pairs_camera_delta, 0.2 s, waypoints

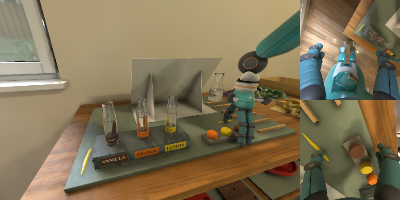R 318 106 454, -2 95 32, -17 31 -94, 126, tips 0 -75 145, 12 74 147, -12 74 146. L -222 -181 95, 0 93 36, 70 -26 67, 126, tips 0 75 145, 12 -74 147, -12 -74 147. Base. Head -46 21. Camera 293, 0 -93 -36

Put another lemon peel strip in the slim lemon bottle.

R: position x=+0 y=-9 z=-4 rotation rx=-1.0 ry=-0.2 rz=+0.5 thumb thumb_x=+0 thumb_y=+1 thumb_z=+1 index index_x=+0 index_y=+0 index_z=+0 middle middle_x=+0 middle_y=+0 middle_z=+0 | L: position x=+0 y=+0 z=+0 | base forward=+0 left=+0 turn_left=+0.0 | head pan=+0.1 tilt=-0.1
